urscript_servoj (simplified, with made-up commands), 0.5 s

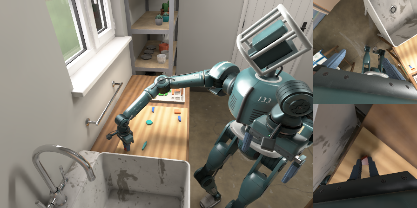R joints 81 38 -111 50 -78 66 1, 574 -376 33, -1 0 -100, 15 -99 0, 20. L joints 149 48 -119 102 -50 100 -132, 381 239 451, 0 0 -100, 0 -100 0, 110. Torso joints 403. Base. Camera 795 376 887, -41 -71 -58, -86 51 -3
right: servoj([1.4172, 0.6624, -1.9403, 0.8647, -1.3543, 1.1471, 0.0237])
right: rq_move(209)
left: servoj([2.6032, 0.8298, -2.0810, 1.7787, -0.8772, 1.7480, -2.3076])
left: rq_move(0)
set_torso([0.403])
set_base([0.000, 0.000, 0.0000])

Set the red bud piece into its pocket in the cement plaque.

right: servoj([1.5547, 0.8503, -2.0066, 1.1582, -1.3945, 1.1624, 0.0709])
right: rq_move(255)
left: servoj([2.6020, 0.8319, -2.0821, 1.7844, -0.8792, 1.7440, -2.3053])
set_torso([0.405])
